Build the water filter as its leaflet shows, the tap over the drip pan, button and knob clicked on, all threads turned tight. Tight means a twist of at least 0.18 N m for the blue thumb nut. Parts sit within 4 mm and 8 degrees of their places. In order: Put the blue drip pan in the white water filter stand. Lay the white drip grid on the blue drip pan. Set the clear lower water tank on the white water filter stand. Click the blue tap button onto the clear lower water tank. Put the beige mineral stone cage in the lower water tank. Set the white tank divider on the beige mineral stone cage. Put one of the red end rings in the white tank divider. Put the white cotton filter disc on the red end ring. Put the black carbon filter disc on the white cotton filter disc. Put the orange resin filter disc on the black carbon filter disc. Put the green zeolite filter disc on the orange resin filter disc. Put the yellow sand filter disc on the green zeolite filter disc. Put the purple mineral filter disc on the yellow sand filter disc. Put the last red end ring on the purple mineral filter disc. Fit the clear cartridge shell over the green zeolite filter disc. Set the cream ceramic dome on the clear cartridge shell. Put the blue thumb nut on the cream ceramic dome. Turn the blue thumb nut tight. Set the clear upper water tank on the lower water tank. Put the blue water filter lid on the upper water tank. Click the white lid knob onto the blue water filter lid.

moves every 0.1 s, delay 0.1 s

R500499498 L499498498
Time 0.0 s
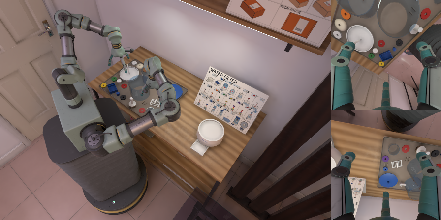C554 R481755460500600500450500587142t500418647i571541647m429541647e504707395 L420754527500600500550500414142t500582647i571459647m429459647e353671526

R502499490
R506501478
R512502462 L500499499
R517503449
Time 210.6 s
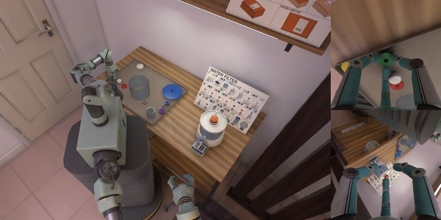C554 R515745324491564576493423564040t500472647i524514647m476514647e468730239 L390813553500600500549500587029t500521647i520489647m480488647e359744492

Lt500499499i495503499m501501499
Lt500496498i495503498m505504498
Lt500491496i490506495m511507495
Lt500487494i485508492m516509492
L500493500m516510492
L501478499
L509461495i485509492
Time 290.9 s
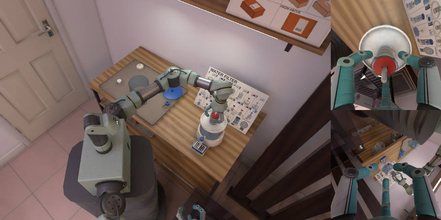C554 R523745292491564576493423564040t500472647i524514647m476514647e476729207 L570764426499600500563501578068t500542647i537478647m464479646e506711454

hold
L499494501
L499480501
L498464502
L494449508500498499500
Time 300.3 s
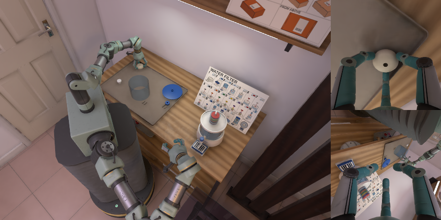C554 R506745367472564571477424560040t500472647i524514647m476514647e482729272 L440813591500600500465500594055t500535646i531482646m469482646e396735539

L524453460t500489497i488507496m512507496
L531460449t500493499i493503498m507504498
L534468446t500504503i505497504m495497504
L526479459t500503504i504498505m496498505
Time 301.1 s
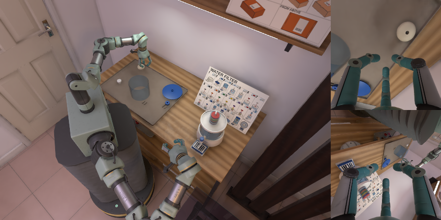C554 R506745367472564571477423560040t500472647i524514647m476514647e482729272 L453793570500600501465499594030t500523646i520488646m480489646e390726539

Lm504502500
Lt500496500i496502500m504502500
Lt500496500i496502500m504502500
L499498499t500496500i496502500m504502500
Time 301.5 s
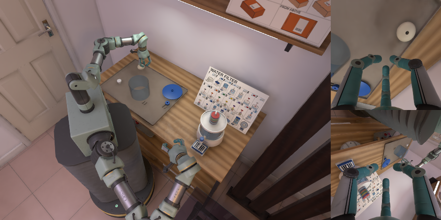C554 R506745367472564571477424560040t500472647i524514647m476514647e482729272 L453793571500600501465499594021t500518646i516490646m485491646e390726540

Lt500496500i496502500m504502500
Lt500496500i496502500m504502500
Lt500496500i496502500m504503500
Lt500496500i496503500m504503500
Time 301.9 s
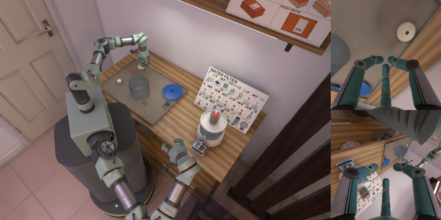C554 R506745367472564571477424560040t500472647i524514647m476514647e482729272 L453793571500600501465499594011t500513646i512493646m489493647e390726540

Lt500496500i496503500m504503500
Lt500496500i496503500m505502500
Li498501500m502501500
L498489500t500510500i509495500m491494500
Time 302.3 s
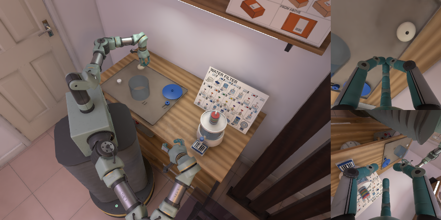C554 R506745367472564571477424560040t500472647i524514647m476514647e482729272 L453793571500600501465499594001t500509647i508496647m493496647e390726539

L497475502t500516499i516491499m483490499
L490476513t500522500i522487500m477487500
L481494527t500527500i525485500m474485500
L473519540t500524500i520488500m479488500
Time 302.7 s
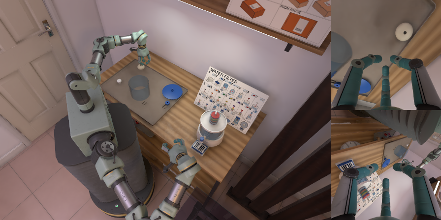C554 R506745367472564571477424560040t500472647i524514647m476514647e482729272 L453787572500600501465499594030t500523646i520489646m480488647e389724540

L470536545t500516500
L474541538
L481539527
L490528514
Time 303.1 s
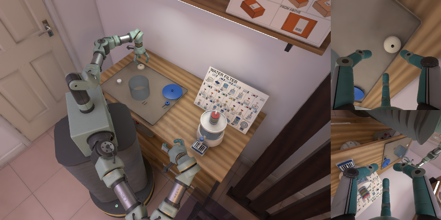C554 R506745367472564571477424560040t500472647i524514647m476514647e482729272 L444796585500600500465500594076t500546647i539477647m460477647e391728539

L495515506
hold
hold
hold
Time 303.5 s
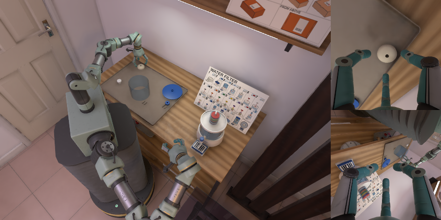C554 R506745367472564571477424560040t500472647i524514647m476514647e482729272 L441804589500600500465500594077t500546647i540477647m459476647e393731539

hold
L500510499
L500520498499500499500
L500526498
L499523499
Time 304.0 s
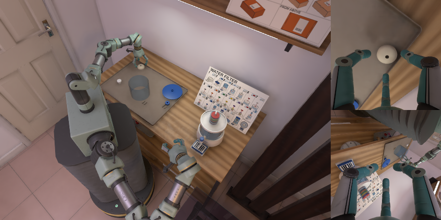C554 R505745367472564571477424560040t500472647i524514647m476514647e482729272 L441807589500600500465500594077t500547647i540477647m459476647e394732539

L499518499
L499513499
L499507499
hold
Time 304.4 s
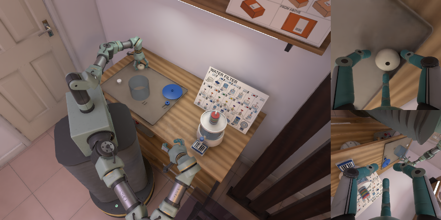C554 R506745367472564571477424560040t500472647i524514647m476514647e482729272 L441814589500600499465501594077t500547647i540477647m459476647e396736539

hold
Lt500496500i496502500m504502500
Lt500495500m504503500
Lt500495500
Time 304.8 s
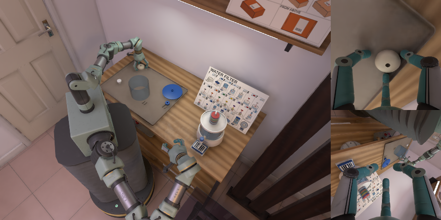C554 R506745367472564571477424560040t500472647i524514647m476514647e482729272 L441815589500600499465501594075t500545647i540477646m460477647e396736538

Lt500495500i496502500m504503500
Lt500495500i496503500m505502500
Lt500494500i496503500m505502500
Lt500499500i496503500m505502500
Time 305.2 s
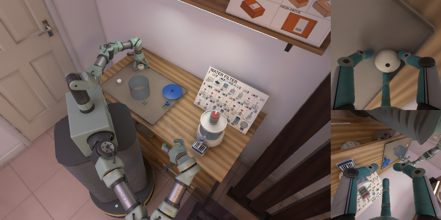C554 R506745367472564571477424560040t500472647i524514647m476514647e482729272 L441815589500600500465501594066t500540647i536479647m465480647e396736538

Li496502500m505503500
Li496502500m500501500
Li495502500
Li496502500
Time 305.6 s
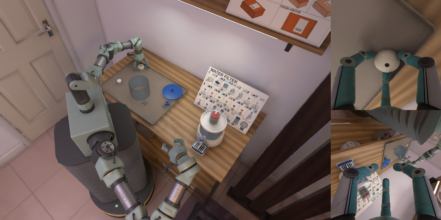C554 R506745367472564571477423560040t500472647i524514647m476514647e482729272 L441815589501600500465501594061t500540647i533481647m467481647e396736538

Li496502500
Li495503500
hold
Li495503500
Li495503500
Li495503500
Li495503500
L500500500501500500500i494504499
hold
Lt500498500i497502499m502500500
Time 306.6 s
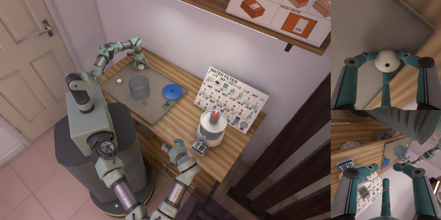C554 R506745367472564571477423560040t500472647i524514647m476514647e482729272 L441815589500600499465501594059t500540647i528483648m466481647e396736538

Lt500495499i493504498m506503499
Lt500491498i488507496m511506497
Lt500490497i486508494m513507496
Li486508495
Lm511507497
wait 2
Lm511506497
L500497500
L500496500
L500495499
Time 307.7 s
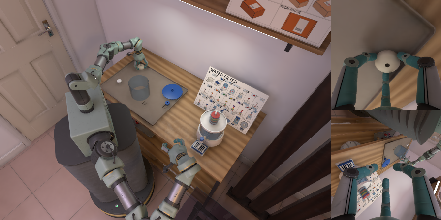C554 R506745367472564571477424560040t500472647i524514647m476514647e482729272 L441815589500600500465500594055t500538646i527484647m468482646e396736538

L499493499
L498492499
L498491499
L499492499
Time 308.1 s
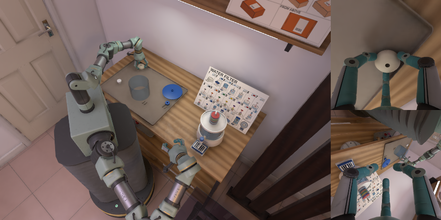C554 R506745367472564571477424560040t500472647i524514647m476514647e482729272 L441813589500600500465500594055t500538646i527484647m468482646e395735539

L500493499
hold
hold
hold
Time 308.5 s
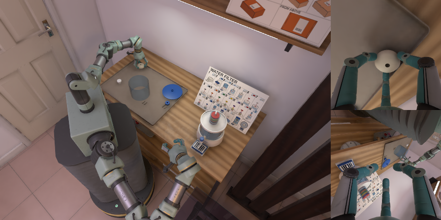C554 R506745367472564571477424560040t500472647i524514647m476514647e482729272 L441812589500600500465500594055t500538646i527484647m468482646e395734539

L500482497
L502467494
L510453482
L518452469
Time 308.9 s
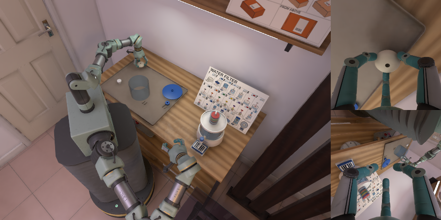C554 R506745367472564571477424560040t500472647i524514647m476514647e482729272 L442806588500600500465500594055t500538646i527484647m468482646e394733539

L528457455
L532465447
L536471442
L536473441
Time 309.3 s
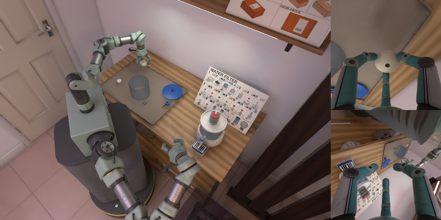C554 R505745367472564571477424560040t500472647i524514647m476514647e482729272 L451793574500600501465500594055t500538646i527484647m468482646e390727539

L537473441
L536473442e523491500
L536473442e528491499
L536473442e532490497
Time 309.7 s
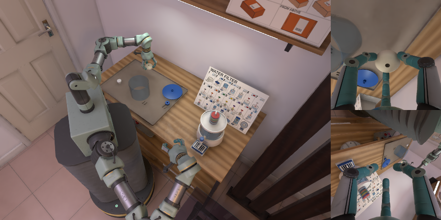C554 R506745367472564571477424560040t500472647i524514647m476514647e482729272 L464784555500600501465500594055t500538646i527484647m468482646e393725540

L536473441e536491496
L536474441
L536474442
L536473442
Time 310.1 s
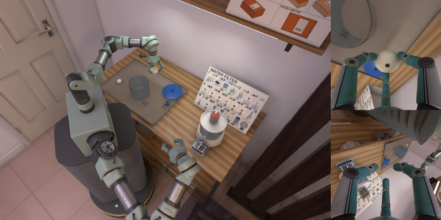C554 R506745367472564571477424560040t500472647i524514647m476514647e482729272 L476776536500600501465500594055t500538646i527484647m468482646e404721539

L536473442
L536473442
L536474442
L536474442
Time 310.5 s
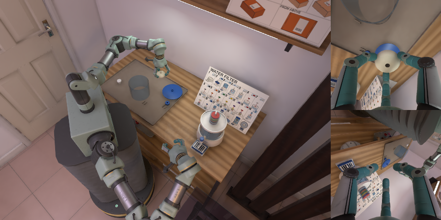C554 R506745367472564571477424560040t500472647i524514647m476514647e482729272 L489768517500600500465500594055t500538646i527484647m468482646e419718535

L536473442499500500500
L536473442
L536473442
L536474442
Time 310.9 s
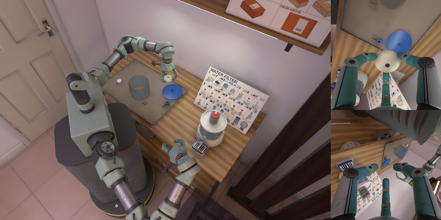C554 R506745367472564571477423560040t500472647i524514647m476514647e482729272 L501759498500600500465500594055t500538646i527484647m468482646e436713527

L536474442
L535474443
L535474443
L534474445499501499500
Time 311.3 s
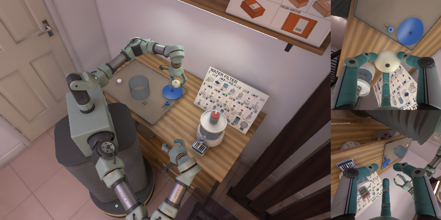C554 R506745367472564571477423560040t500472647i524514647m476514647e482729272 L514751479500600500465500594055t500538646i527484647m468482646e452707514

L529478452
L523482463
L513489478500500499500
L505494490
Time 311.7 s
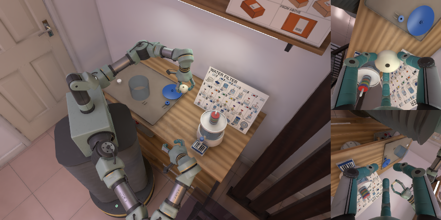C554 R506745367472564571477423560040t500472647i524514647m476514647e482729272 L524744463500600499466501594055t500538646i527484647m468482646e464701499

L500497498
hold
hold
hold
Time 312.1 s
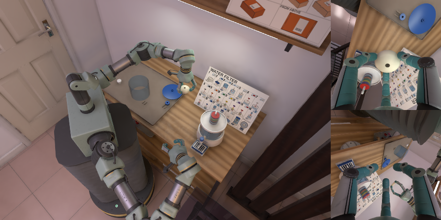C554 R506745367472564571476423560040t500472647i524514647m476514647e482729272 L525743462500600499466501594055t500538646i527484647m468482646e465700496

hold
hold
L497499502
hold
hold
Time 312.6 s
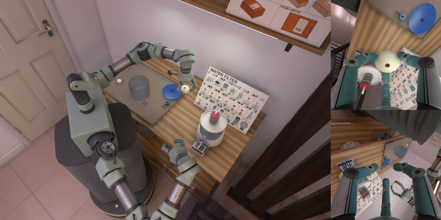C554 R506745367472564571477423560040t500472647i524514647m476514647e482729272 L525743461500600499466501594055t500538646i527484647m468482646e465700496

hold
hold
B502497500
B506489500
B513477501
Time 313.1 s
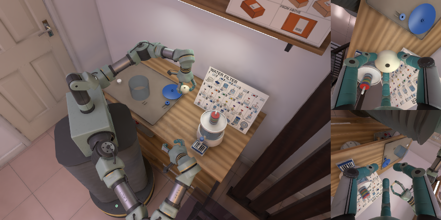C554 R506745367472564571477423560040t500472647i524514647m476514647e482729272 L525743462501600499466501594055t500538646i527484647m468482646e465701497

B520465501
B526454501
B530447501
B532442502
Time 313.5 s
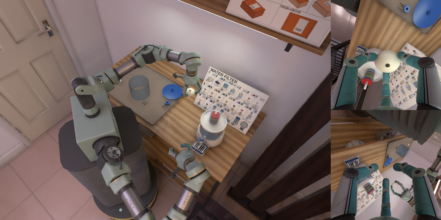C554 R517745359472565571476424560040t500472647i524514647m476514647e493730263 L535743454501600499465501594055t500538646i527484647m468482646e476701487

B532441502
B531444501
L496497502500500500500 B529450501
L496498503i488507496m512505496 B524457501
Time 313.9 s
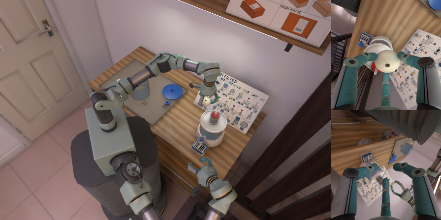C554 R538745341471564571476423560040t500472647i524514647m476514647e514729246 L556744436500600500465500594055t500538646i527484647m468482646e496701471

B518467501
B511480500
B505492500
hold
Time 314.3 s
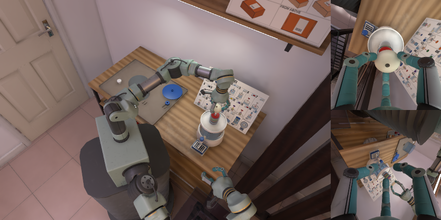C554 R551745331471564571476423559040t500472647i524514647m476514647e527729236 L569744426500600500465500594055t500538646i527484647m468481646e507700461

L496498503
hold
hold
hold
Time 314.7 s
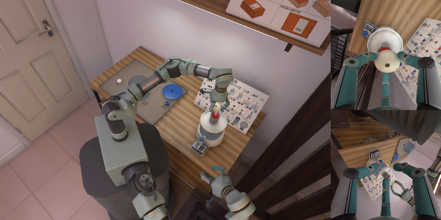C554 R549745332471565571476424560040t500472647i524514647m476514647e527729236 L567743427500600499465501594055t500538646i527484647m468481646e508700461

hold
hold
hold
hold
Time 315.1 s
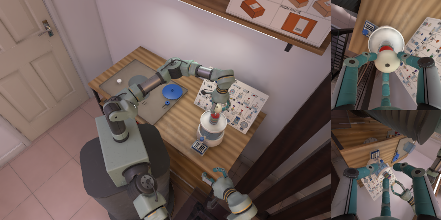C554 R550745331471564571476423560040t500472647i524514647m476514647e527729236 L569744426500600500465500594055t500538646i527484647m468481646e508700460

hold
hold
L501504497m511507497
L503509495501500501500
